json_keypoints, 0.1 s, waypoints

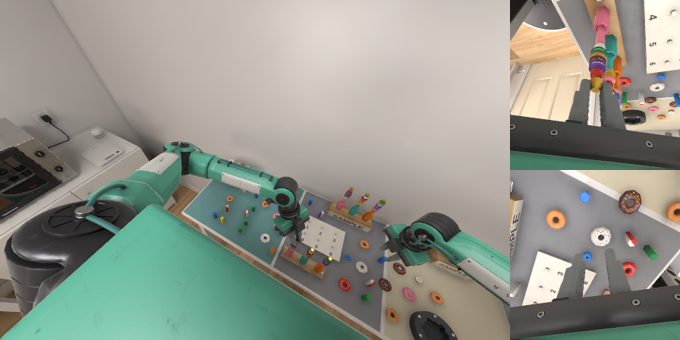R 506 -277 152, 0 0 -100, -82 -57 0, 25. L 383 17 178, -21 -42 -88, 88 -47 1, 13. Base. Camera 124 38 791, 58 33 -75, 49 -87 0
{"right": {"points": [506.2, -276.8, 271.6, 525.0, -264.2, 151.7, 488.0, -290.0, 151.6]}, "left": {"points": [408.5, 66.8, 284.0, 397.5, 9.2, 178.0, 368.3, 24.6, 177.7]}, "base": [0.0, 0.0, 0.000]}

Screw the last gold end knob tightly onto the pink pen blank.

{"right": {"points": [506.8, -277.7, 272.0, 525.7, -264.9, 152.0, 488.7, -290.8, 152.0]}, "left": {"points": [408.8, 66.9, 283.9, 403.3, 6.5, 178.0, 363.5, 27.5, 177.6]}, "base": [0.0, 0.4, 0.000]}
